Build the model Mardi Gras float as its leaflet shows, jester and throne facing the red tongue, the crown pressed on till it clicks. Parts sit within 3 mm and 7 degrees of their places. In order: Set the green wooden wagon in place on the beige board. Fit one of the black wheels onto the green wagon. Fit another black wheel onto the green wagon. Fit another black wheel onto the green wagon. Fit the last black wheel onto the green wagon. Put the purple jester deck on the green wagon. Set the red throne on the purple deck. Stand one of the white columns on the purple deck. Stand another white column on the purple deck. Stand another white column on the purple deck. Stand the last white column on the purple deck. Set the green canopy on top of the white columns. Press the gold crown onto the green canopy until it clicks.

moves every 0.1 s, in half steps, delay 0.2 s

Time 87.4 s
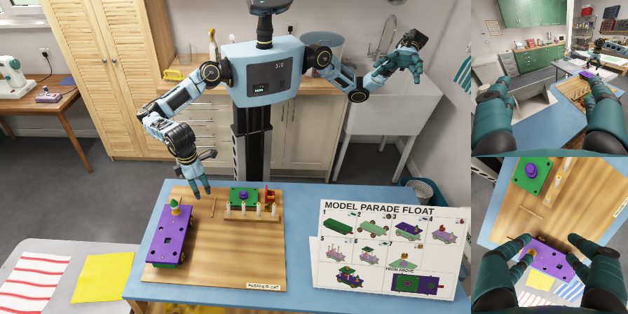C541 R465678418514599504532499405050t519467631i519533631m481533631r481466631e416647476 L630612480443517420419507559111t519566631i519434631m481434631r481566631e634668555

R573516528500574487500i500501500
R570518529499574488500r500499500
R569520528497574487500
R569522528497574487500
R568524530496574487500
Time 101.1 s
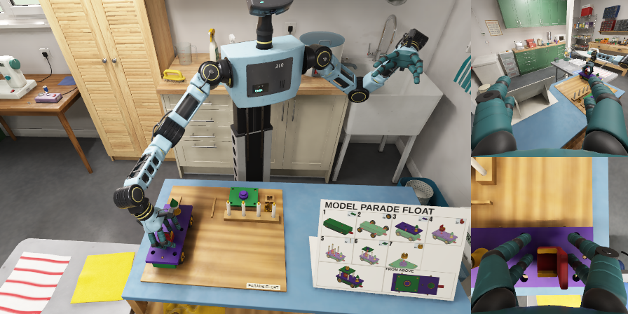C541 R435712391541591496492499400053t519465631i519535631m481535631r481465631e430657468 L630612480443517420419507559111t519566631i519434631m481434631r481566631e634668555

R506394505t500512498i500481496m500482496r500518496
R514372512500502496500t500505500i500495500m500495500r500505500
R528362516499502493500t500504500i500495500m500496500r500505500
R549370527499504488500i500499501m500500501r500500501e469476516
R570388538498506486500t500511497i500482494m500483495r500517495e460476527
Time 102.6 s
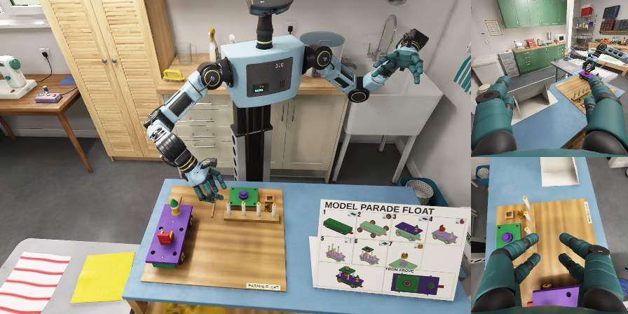C541 R482683414558580488481499402030t519477631i519523631m481523632r481477631e418663487 L630612480443517420419507559111t519566631i519434631m481434631r481566631e634668555

R606580552498504486500
R591578546
R564570533498502495500
R538558522
R517538511
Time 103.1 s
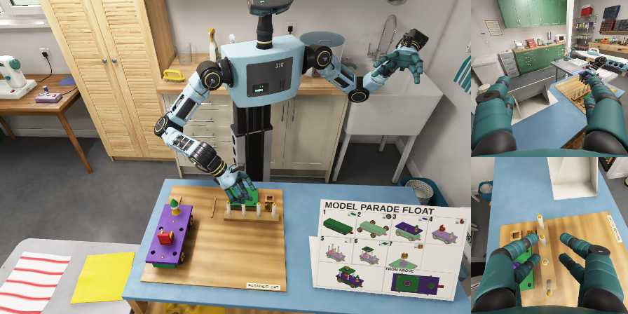C541 R503698424565575485478500403031t519477631i519523631m481523631r481477631e423672493 L630612481443517420419507559111t519566631i519434631m481434631r481566631e634668555

hold
hold
hold
hold
hold
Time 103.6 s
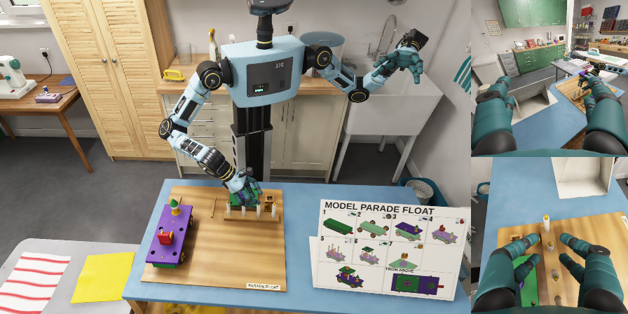C541 R509706427565574484477500403031t519477631i519523631m481523631r481477631e426676495 L630612481443517420419507559111t519566631i519434631m481434631r481566631e634668555

hold
R497498501
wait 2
R497516501
R496532500t500505500i500494500m500494500r500506500
R496548500
R497552501t500505500i500494500m500494500
R496550503t500505500i500494500m500494500r500506500
R498540504500500500500t500505500i500494500m500494500r500506500
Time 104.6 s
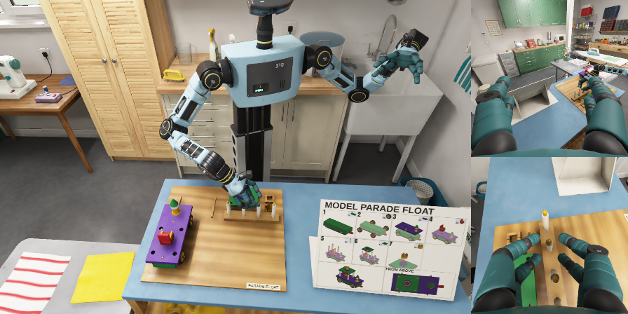C541 R508710426566574484477500403024t519480631i519520631m481520632r481480631e426676496 L630612481443517420419507559111t519566631i519434631m481434631r481566631e634668555

R498524504t500505500i500494500m500494500r500506500
R499510502t500505500i500494500m500494500r500506500
Rt500501500i500499500m500494500r500506500
Rm500494500r500506500
Rm500494500r500506500
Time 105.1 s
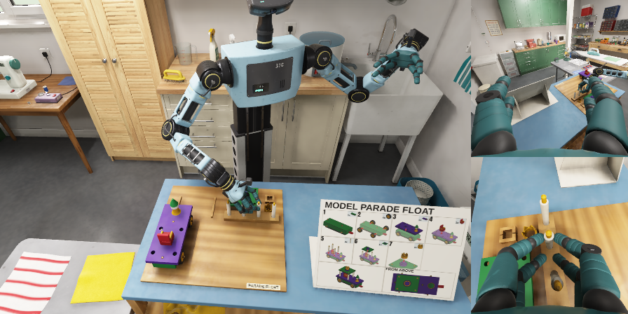C541 R508718426566574485477500403011t519486632i519513632m481511632r481489631e428678498 L630612481443517420419507559111t519566631i519434631m481434631r481566631e634668555

Rt500504498i500493497m500497498r500503498
Rt500508498i500488496m500493496r500507496
Rt500510496i500484493m500489493r500511493
Rm500489494
hold
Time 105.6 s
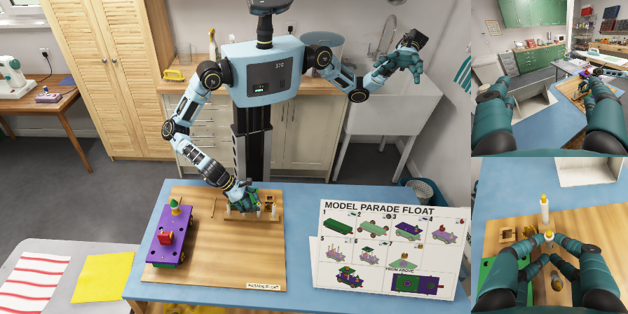C541 R508718426565574485477500403009t519487631i519512632m481506631r481494630e428678498 L630612481443517420419507559111t519566631i519434631m481434631r481566631e634668555

hold
R497478501
R497454501
R494420499
R488394496
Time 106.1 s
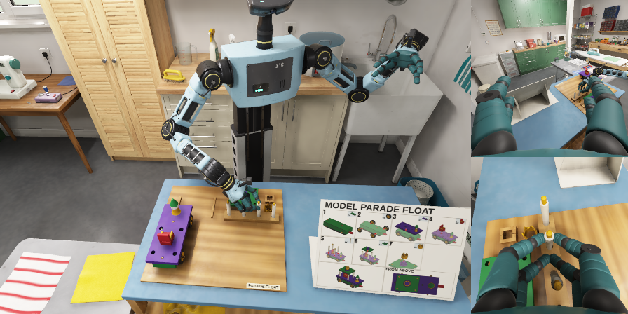C541 R508715426565574485477500403009t519488631i519512631m481506630r481494630e427677497 L630612481443517420419507559111t519566631i519434631m481434631r481566631e634668555

R474376489501504498500
R455368482501508498500
R433374473501516498500
R414386465500522500500
R398404457500528500500
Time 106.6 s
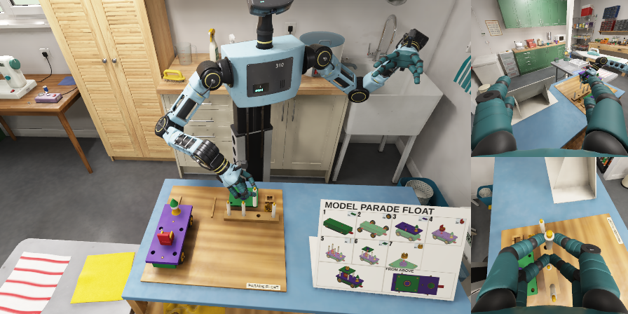C541 R501690423565574482473500404009t519488631i519512631m481506630r481494630e421670492 L630612481443516420419507559111t519566631i519434631m481434631r481566631e634668555

R388418452500532500500
R379434447500532500500
R373446446500532500500
R369458444502532501500
R368466442500534500500
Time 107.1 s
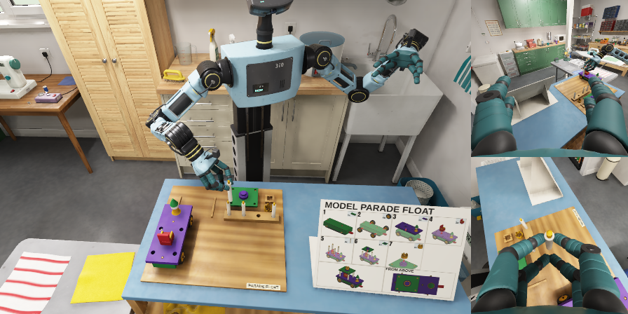C541 R478673412559574468452500412009t519488631i519512631m481506630r481494630e415663493 L630612481443516420419507559111t519566631i519434631m481434631r481566631e634668555

R365478440499534502500
R363488439499534502500
R363500439499534502500
R365512440499534502500
R368528442499534502500
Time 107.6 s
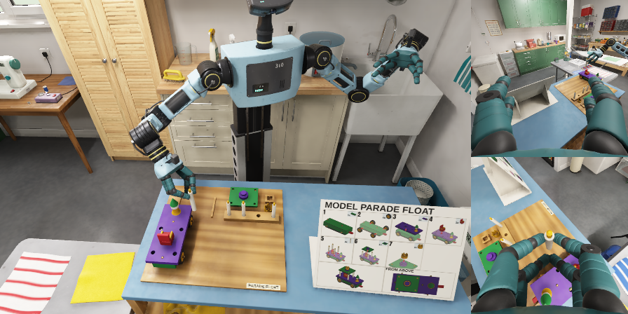C541 R449668398551574455433501426009t519488631i519512631m481506630r481494630e412659492 L630612481443517420419507559111t519566631i519434631m481434631r481566631e634668555

R375548445499532502500
R388576452501530503500
R405598461499524502500
R433614473499516502500
R458616485498510504500
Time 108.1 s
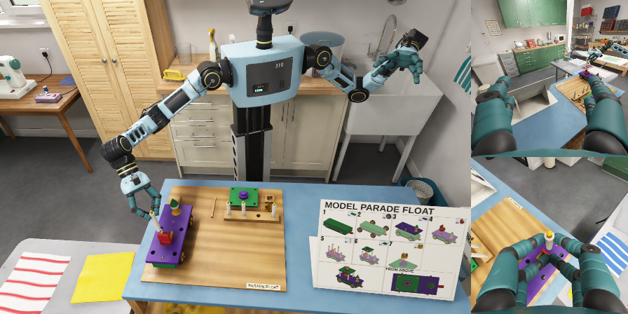C541 R423680386540574446419502442009t519488631i519512631m481506630r481494630e413657489 L629612480443517420419507559111t519566631i519434631m481434631r481566631e634668555

R479600494
R491578500
R496548503
hold
hold
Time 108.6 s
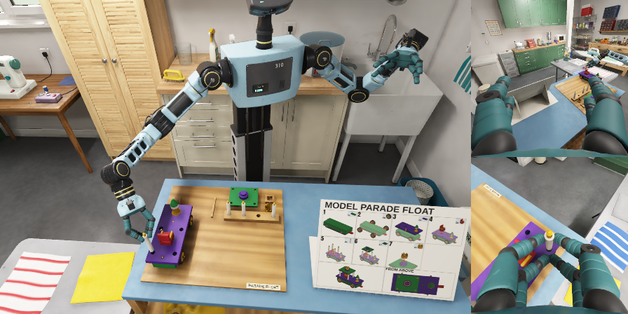C541 R418699383537574444416500445009t519488631i519512631m481506630r481494630e417663488 L629612480443517420419507559111t519566631i519434631m481434631r481566631e634668555

R501500503
hold
hold
R502500505499500502500
R504502506
R502504505
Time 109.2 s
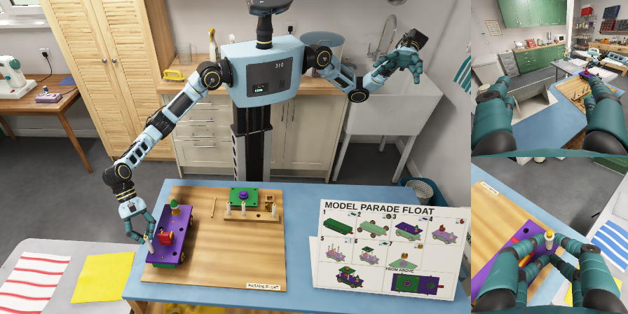C541 R418700384536574444416500446009t519488631i519512631m481506630r481494630e417663489 L629612480443517420419507559111t519566631i519434631m481434631r481566631e634668555

R501508503497500501500
R501510503
R501512503
R501512503
R501512503
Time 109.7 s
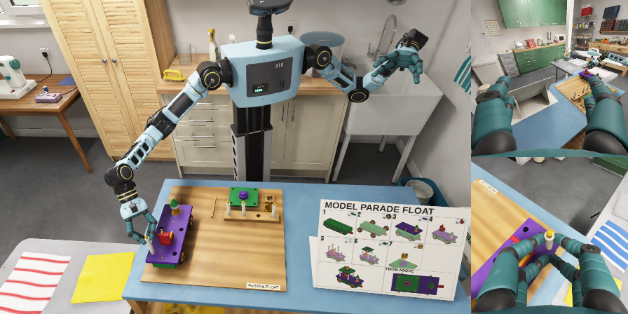C541 R418702384536574443416499446009t519488631i519512631m481506630r481494630e418664490 L629612480443517420419507559111t519566631i519434631m481434631r481566631e634668555

R501510503
R499510502
hold
hold
R501500503
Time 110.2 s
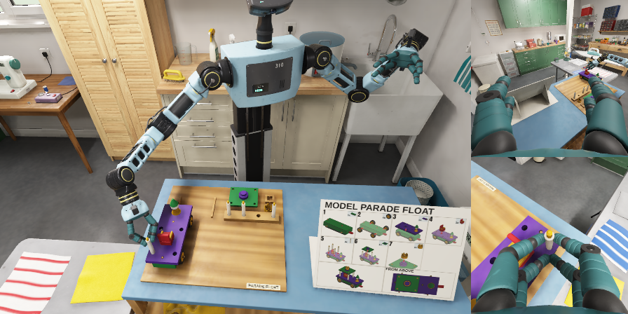C541 R418705384536574443416499446009t519488631i519512631m481506630r481494630e418665490 L629612480443517420419507559111t519566631i519434631m481434631r481566631e634668555

hold
hold
hold
hold
R501500503
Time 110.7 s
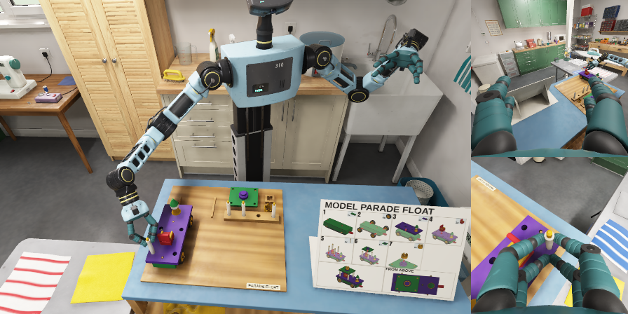C541 R418705384536574443416498446009t519488631i519512631m481506630r481494630e418665490 L630612481443517420419507559111t519566631i519434631m481434631r481566631e634668555

hold
hold
R501500503
Rt500504499i500492497m500495498r500505498
Rt500501500i500501500m500499500r500499500
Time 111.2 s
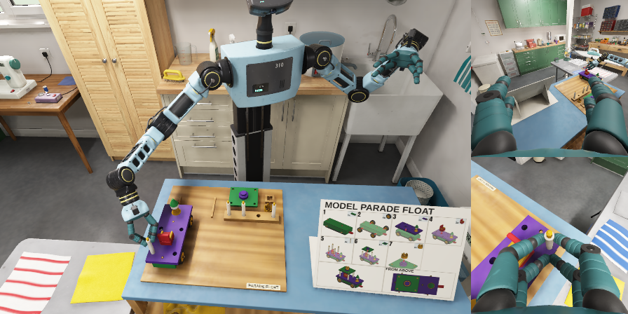C541 R418705384536574443416498446009t519488631i519512631m481506630r481494630e418665490 L630612481443517420419507559111t519566631i519434631m481434631r481566631e634668555

Rt500498500i500502500m500502500r500498500
Rt500496500i500504500m500504500r500496500
Rt500489499i500509499m500514500r500488500
Rt500488500i500510500m500514501r500486501
Rt500494500i500507500m500512501
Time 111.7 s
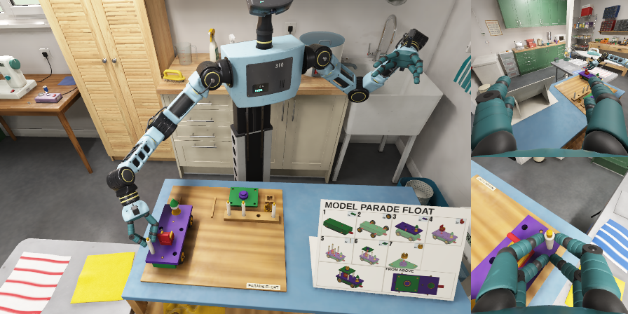C541 R419705384536574443416499446018t519483631i519517632m481510630r481490630e418665490 L629612480443517420419507559111t519566631i519434631m481434631r481566631e634668555

Ri500503500
Rm500504500r500496500
Rr500498500
hold
hold
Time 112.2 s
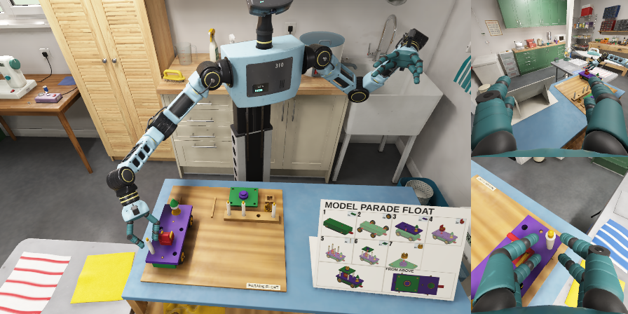C541 R419705384536574443416499446030t519477631i519523631m481522631r481478631e418665490 L629612480443517420419507559111t519566631i519434631m481434631r481566631e634668555

hold
hold
R499490506
R495472513
R496446525
R503424538500498500500
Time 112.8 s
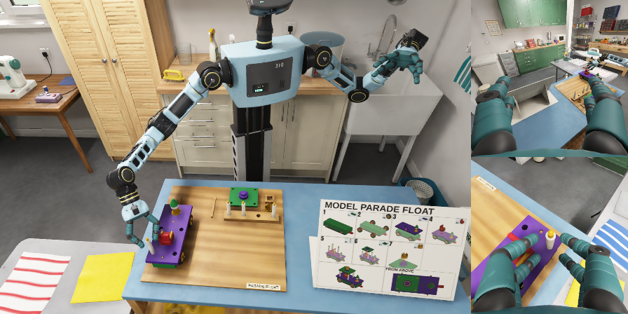C541 R418704385536574443416499446030t519477631i519523631m481523631r481477631e418665491 L630612480443517420419507559111t519566631i519434631m481434631r481566631e634668555

R523414552500494500500
R550414566501488498500
R578428576501484498500
R598444581501482498500
R611464581501480498500
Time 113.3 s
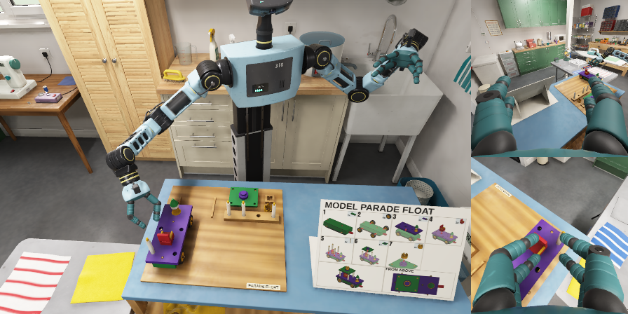C541 R425687396538574444419498442030t519477631i519523631m481523631r481477631e413664500 L629612481443517420419507559111t519566631i519434631m481434631r481566631e634668555

R618478581502478496500e506520546
R622492578502476496500
R626502575502476496500
R626516573502476496500
R626528573502476496500
